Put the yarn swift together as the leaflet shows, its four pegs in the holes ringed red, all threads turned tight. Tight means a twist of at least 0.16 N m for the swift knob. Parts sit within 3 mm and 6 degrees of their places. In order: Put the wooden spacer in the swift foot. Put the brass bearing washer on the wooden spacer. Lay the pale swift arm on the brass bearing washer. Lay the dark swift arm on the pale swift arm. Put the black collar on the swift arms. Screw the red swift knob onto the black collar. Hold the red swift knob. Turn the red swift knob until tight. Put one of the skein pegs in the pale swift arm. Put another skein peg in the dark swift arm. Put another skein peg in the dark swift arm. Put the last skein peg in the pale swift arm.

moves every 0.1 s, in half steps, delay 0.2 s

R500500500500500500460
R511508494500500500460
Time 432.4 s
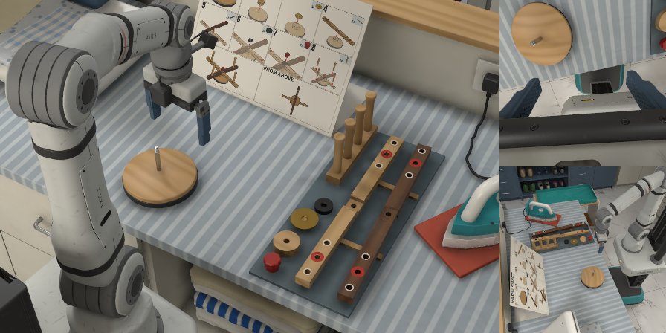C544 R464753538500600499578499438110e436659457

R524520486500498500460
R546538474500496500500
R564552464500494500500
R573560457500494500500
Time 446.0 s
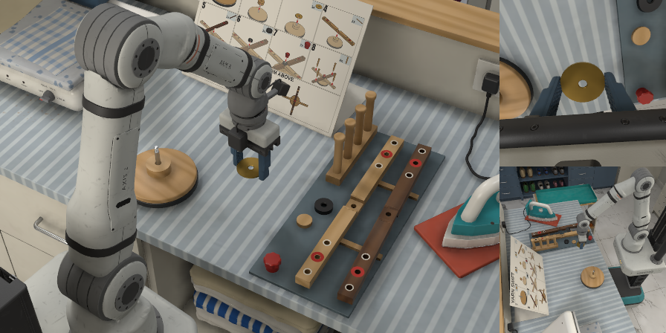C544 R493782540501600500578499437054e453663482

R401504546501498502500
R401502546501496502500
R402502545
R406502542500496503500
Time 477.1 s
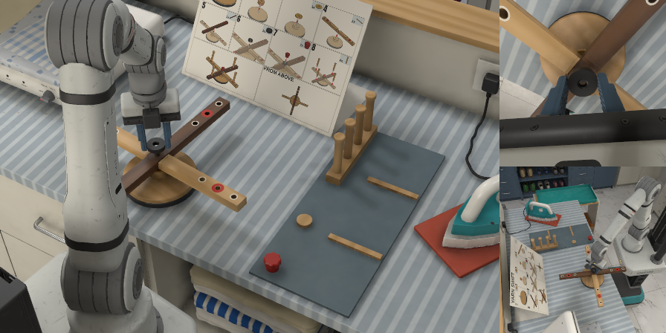C544 R448785560500600500599500512037e441665491

R500518500
R500512500
R500504500
hold
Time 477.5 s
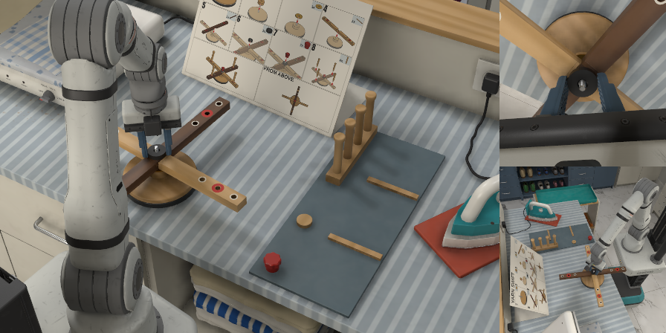C544 R448790560500600500599500512037e441666494

hold
R500504500500500500512
hold
hold
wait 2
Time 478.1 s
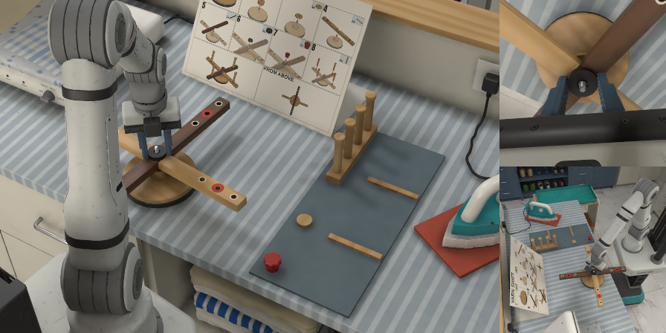C544 R448790560500600500599500512038e441666494

hold
R500488500
R500466500
R513450487500496500500
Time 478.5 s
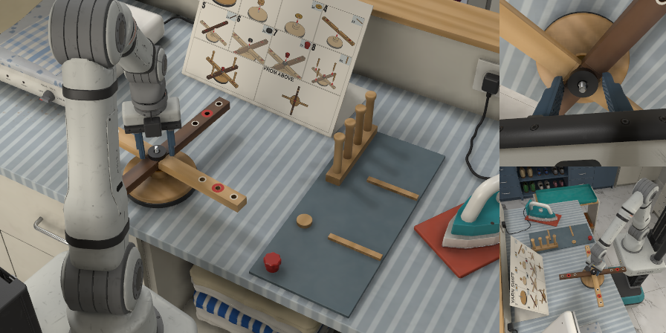C544 R448790560500600500599500512049e441666494

R534450463500486500500
R555464441500480500500
R571484425500478500500
R578500418499476498500
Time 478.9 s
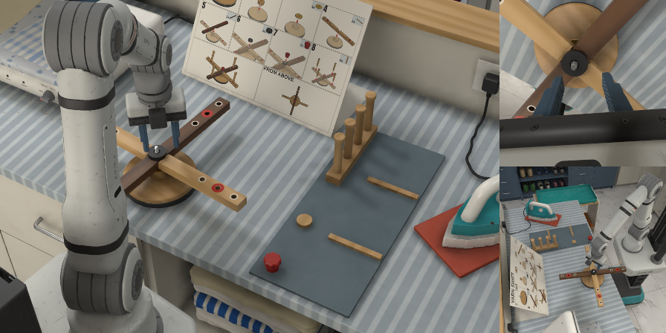C544 R455780553500600500598500521049e442662483

R579506416499476498500
R578506415499476498500
R578506415499476498500
R581508415499474498500
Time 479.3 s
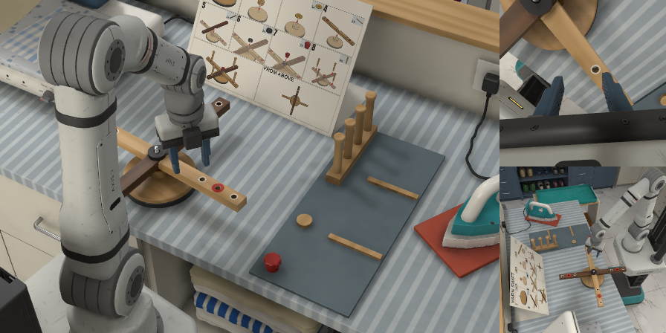C544 R469781538499600500594500535049e443661474

R581512415499474498500
R579516416500476497500
R578522415500476497500
R576528419498476497500
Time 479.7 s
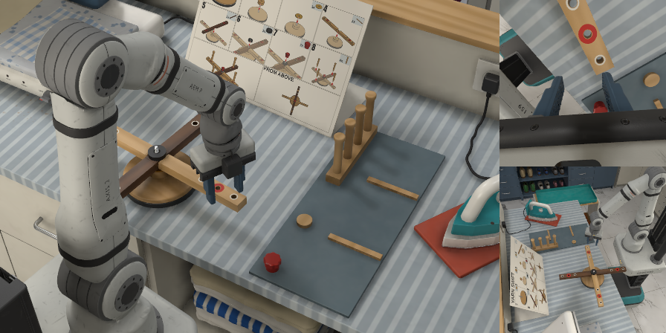C544 R486783521499600500586501552049e444660468

R574534423498476497500
R564534433499480498500
R548528449499486498500
R531518468499490498500
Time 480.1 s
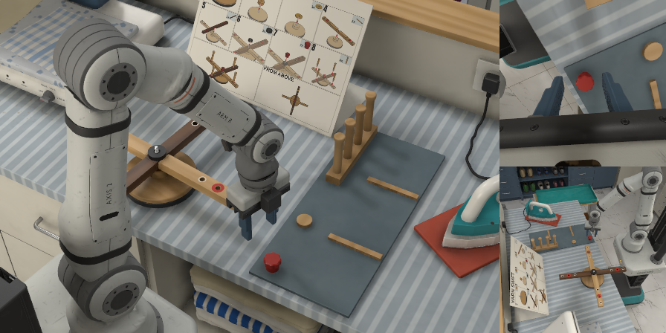C544 R501789504500600501575500566049e449660468

R513508487
hold
R500500500
hold
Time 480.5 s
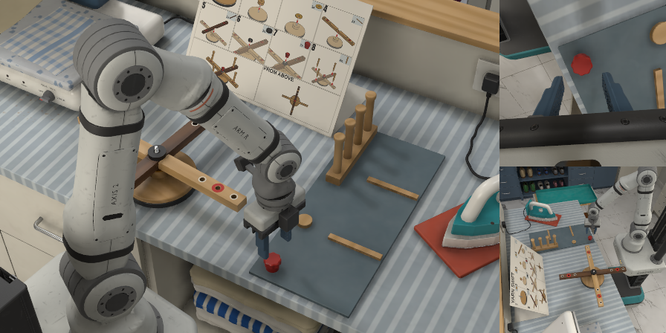C544 R506792499500600501571500570049e455661469

R498510501
R495526504
R495540507499500498500
R497548505
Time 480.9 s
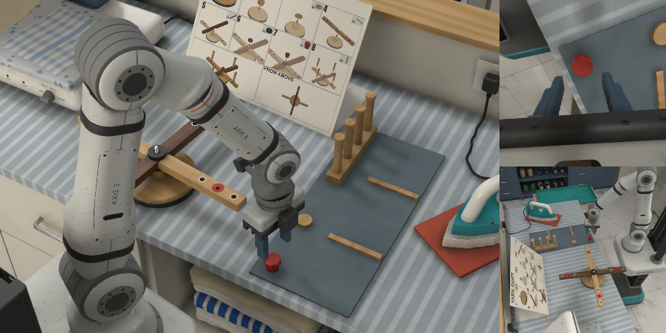C544 R506793499500600500571500570049e456662469

R497548502
R498542501
R500528500
R500512500
